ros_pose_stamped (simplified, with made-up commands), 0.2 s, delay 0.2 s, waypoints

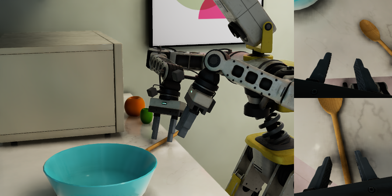R 427 110 23, 25 25 -93, 71 -71 0, 46. L 429 306 109, 44 -10 -89, -21 -98 0, 46. Camera 788 1365 465, -23 -94 -23, -97 24 -1
right_pose: {position: {x: 0.4271, y: 0.1098, z: 0.0234}, orientation: {x: -0.909, y: -0.376, z: -0.167, w: 0.071}}
right_gripper: {position: 0.0458}
left_pose: {position: {x: 0.4288, y: 0.3064, z: 0.1089}, orientation: {x: 0.967, y: -0.104, z: 0.232, w: 0.026}}
left_gripper: {position: 0.0457}

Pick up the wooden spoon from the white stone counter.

right_pose: {position: {x: 0.4278, y: 0.1088, z: 0.0163}, orientation: {x: -0.909, y: -0.376, z: -0.167, w: 0.070}}
left_pose: {position: {x: 0.4288, y: 0.3061, z: 0.1087}, orientation: {x: 0.966, y: -0.107, z: 0.233, w: 0.027}}
